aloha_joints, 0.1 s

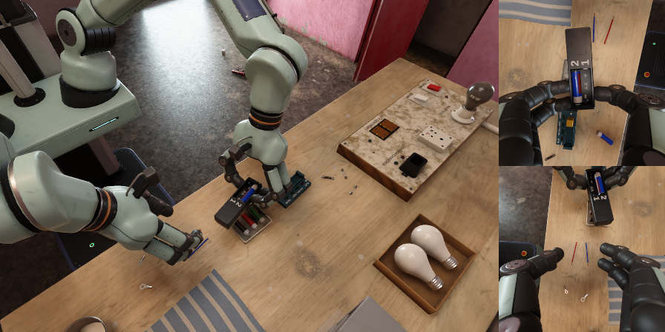R joints -30 55 -19 66 9 71 -15, 692 104 110, 0 49 -87, 100 0 0, 62, tips 0 -43 176, 15 41 178, -15 41 178. L joints 21 44 26 72 -44 76 -2, 713 271 83, 8 -28 -96, -97 -22 -2, 31, tips 0 28 158, 15 -26 159, -15 -26 159. Torso joints 407. Camera 984 43 625, -47 40 -78, 65 76 0
[0.363, 0.762, 0.449, 1.259, -0.775, 1.318, -0.033, 0.21, 0.000, 0.028, 0.158, 0.015, -0.026, 0.159, -0.015, -0.026, 0.159, -0.522, 0.958, -0.339, 1.160, 0.153, 1.235, -0.263, 0.41, 0.000, -0.043, 0.176, 0.015, 0.041, 0.178, -0.015, 0.041, 0.178, 0.407]

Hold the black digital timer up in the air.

[0.351, 0.765, 0.468, 1.261, -0.803, 1.403, -0.211, 0.11, 0.000, 0.009, 0.148, 0.015, -0.010, 0.152, -0.015, -0.009, 0.152, -0.521, 0.958, -0.339, 1.160, 0.153, 1.235, -0.263, 0.41, 0.000, -0.043, 0.176, 0.015, 0.041, 0.178, -0.015, 0.041, 0.178, 0.407]
